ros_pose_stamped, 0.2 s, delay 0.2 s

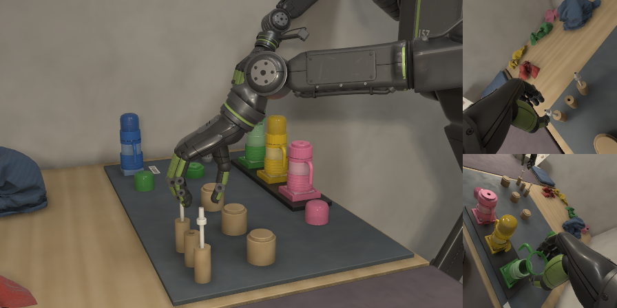R 326 -415 202, 1 0 -100, 86 50 1, 48, tips 15 15 124, 21 78 126, 4 77 125, -12 72 121, -27 73 109. L 654 117 160, 1 -1 -100, -94 34 -1, 29, tips 15 -24 125, 21 -69 126, 4 -69 126, -13 -69 122, -28 -71 109. Base. Camera 903 904 470, -34 -90 -28, -93 36 -1
right_pose: {position: {x: 0.3259, y: -0.4150, z: 0.2017}, orientation: {x: 0.498, y: 0.867, z: 0.002, w: 0.006}}
right_gripper: {position: 0.0480}
right_thumb: {thumb_x: 0.0150, thumb_y: 0.0146, thumb_z: 0.1245}
right_index: {index_x: 0.0215, index_y: 0.0780, index_z: 0.1257}
right_middle: {middle_x: 0.0035, middle_y: 0.0773, middle_z: 0.1251}
right_ring: {ring_x: -0.0121, ring_y: 0.0718, ring_z: 0.1213}
right_little: {little_x: -0.0274, little_y: 0.0733, little_z: 0.1091}
left_pose: {position: {x: 0.6541, y: 0.1172, z: 0.1604}, orientation: {x: 0.573, y: -0.820, z: 0.007, w: 0.001}}
left_gripper: {position: 0.0295}
left_thumb: {thumb_x: 0.0151, thumb_y: -0.0244, thumb_z: 0.1248}
left_index: {index_x: 0.0208, index_y: -0.0687, index_z: 0.1257}
left_middle: {middle_x: 0.0042, middle_y: -0.0691, middle_z: 0.1258}
left_ring: {ring_x: -0.0127, ring_y: -0.0690, ring_z: 0.1220}
left_little: {little_x: -0.0276, little_y: -0.0715, little_z: 0.1094}
base: {forward: 0.0000, left: 0.0000, turn_left: 0.000}

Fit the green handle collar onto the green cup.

right_pose: {position: {x: 0.3260, y: -0.4151, z: 0.1542}, orientation: {x: 0.498, y: 0.867, z: -0.001, w: 0.005}}
right_gripper: {position: 0.0333}
right_thumb: {thumb_x: 0.0161, thumb_y: 0.0314, thumb_z: 0.1222}
right_index: {index_x: 0.0210, index_y: 0.0668, index_z: 0.1243}
right_middle: {middle_x: 0.0037, middle_y: 0.0712, middle_z: 0.1239}
right_little: {little_x: -0.0273, little_y: 0.0732, little_z: 0.1090}
left_pose: {position: {x: 0.6549, y: 0.1175, z: 0.1599}, orientation: {x: 0.573, y: -0.820, z: 0.007, w: 0.001}}
left_gripper: {position: 0.0296}
left_thumb: {thumb_x: 0.0153, thumb_y: -0.0243, thumb_z: 0.1248}
left_index: {index_x: 0.0208, index_y: -0.0688, index_z: 0.1257}
left_middle: {middle_x: 0.0043, middle_y: -0.0691, middle_z: 0.1257}
left_ring: {ring_x: -0.0127, ring_y: -0.0691, ring_z: 0.1219}
left_little: {little_x: -0.0276, little_y: -0.0716, little_z: 0.1094}
base: {forward: -0.0001, left: -0.0001, turn_left: 0.000}
